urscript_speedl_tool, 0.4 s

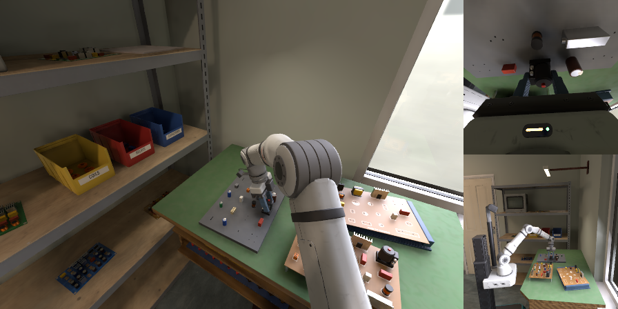R 147 603 569, 33 93 -19, 49 0 87, 42. Base. Camera 659, 0 54 84, 100 0 0

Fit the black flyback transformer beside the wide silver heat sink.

speedl(in_tool([-0.172, 0.083, -0.063, -0.16, 0.00, -0.37]), a=5)
rq_move(179)
set_base([0.000, 0.000, 0.000])
